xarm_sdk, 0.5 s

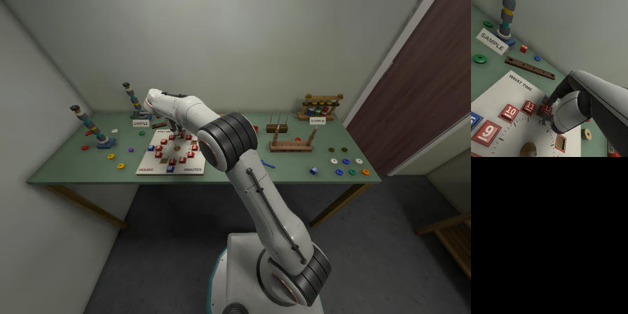R 681 466 829, -1 0 -100, 100 0 -1, 9, tips 22 45 176, 22 86 177, 9 64 89, -15 61 79, -31 60 72. Base. Head 0 50. Camera 19 158 1409, 64 0 -77, 0 -100 0
arm.set_servo_cartesian([680.7, 466.1, 829.2, -179.5, 0.0, 90.2])
arm.set_gripper_position(58)
arm.move_thumb(21.9, 44.5, 175.8)
arm.move_index(22.2, 86.3, 177.5)
arm.move_middle(8.9, 63.9, 88.8)
arm.move_ring(-14.8, 61.0, 79.5)
arm.move_little(-31.4, 59.7, 72.2)
base.move(0.0, 0.0, 0.0)
head.move(0.0, 50.0)

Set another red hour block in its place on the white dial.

arm.set_servo_cartesian([681.1, 466.1, 819.5, -179.5, 0.0, 89.8])
arm.set_gripper_position(0)
arm.move_thumb(22.9, 57.9, 172.0)
arm.move_index(23.6, 74.6, 174.0)
arm.move_middle(9.2, 63.4, 89.2)
arm.move_ring(-15.1, 61.5, 79.1)
arm.move_little(-30.5, 59.1, 72.4)
base.move(0.1, -0.1, 0.0)
head.move(0.1, 50.1)
